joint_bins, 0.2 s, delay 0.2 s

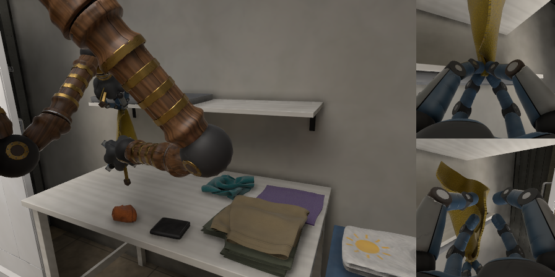R joints 60 41 -127 109 -24 -19 14, 564 125 203, 56 77 -31, -44 60 67, 41, tips 0 -31 179, 31 0 179, 0 30 179, -31 0 178. L joints 92 -28 -106 131 -47 -89 -35, 635 152 399, 64 30 -71, -75 43 -50, 5, tips 0 11 179, 12 -2 179, 1 -14 180, -16 0 178. Torso joints 545. Base. Camera -229 -728 545, 85 46 -25, 47 -88 -3

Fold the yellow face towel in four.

120 128 134 123 131 130 128 54 128 128 128 128 128 128 128 128 128 128 128 128 128 128 128 128 128 128 128 0 128 128 128 128 128 128 128 128 128 128 128 128 128 128 128 128
